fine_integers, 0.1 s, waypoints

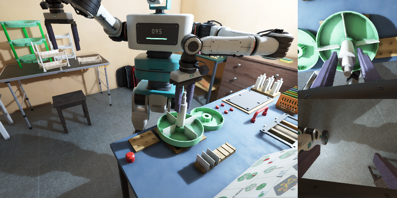R 183 -487 341, 0 0 -100, 0 -100 0, 128. L 361 154 156, 0 0 -100, 69 -72 0, 46. Base. Camera 927 127 517, -85 -18 -50, -21 98 0
18264,-48710,34134,31401,17,2,12800,36063,15439,15619,29093,11754,-8,4640,0,0,0

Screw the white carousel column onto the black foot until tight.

18297,-48782,34059,31401,17,1,12800,36034,15452,15678,29158,11628,-16,2641,-1,1,-1
